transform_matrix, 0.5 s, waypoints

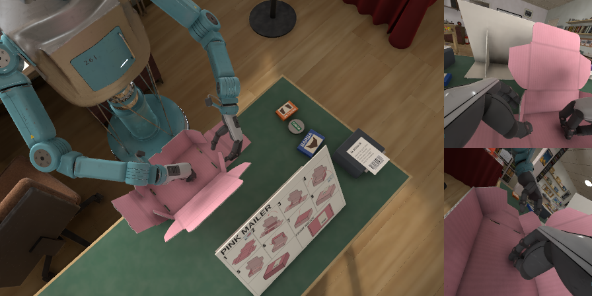R 588 -61 816, 5 8 -100, 50 86 10, 0, tips 14 49 116, 24 50 124, 4 46 124. L 622 76 868, 2 -78 -63, -99 -9 8, 44, tips 15 -18 124, 21 -77 126, 4 -76 126. Base. Camera 997 -142 1949, -33 20 -92, 68 72 -9
right matrix: -0.863 0.503 0.048 0.588 0.505 0.859 0.084 -0.061 0.001 0.097 -0.995 0.816; gripper: 0.000; thumb: 0.014 0.049 0.116; index: 0.024 0.050 0.124; middle: 0.004 0.046 0.124
left matrix: 0.117 -0.993 0.018 0.622 -0.620 -0.087 -0.780 0.076 0.776 0.080 -0.626 0.868; gripper: 0.044; thumb: 0.015 -0.018 0.124; index: 0.021 -0.077 0.126; middle: 0.004 -0.076 0.126
base: 0.000 0.000 0.000

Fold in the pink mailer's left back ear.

right matrix: -0.863 0.504 0.040 0.587 0.506 0.859 0.076 -0.062 0.004 0.086 -0.996 0.808; thumb: 0.010 0.043 0.120; index: 0.026 0.057 0.128; middle: 0.003 0.050 0.126
left matrix: 0.161 -0.987 0.026 0.628 -0.611 -0.120 -0.783 0.043 0.775 0.110 -0.622 0.878; thumb: 0.015 -0.017 0.124; index: 0.022 -0.076 0.125
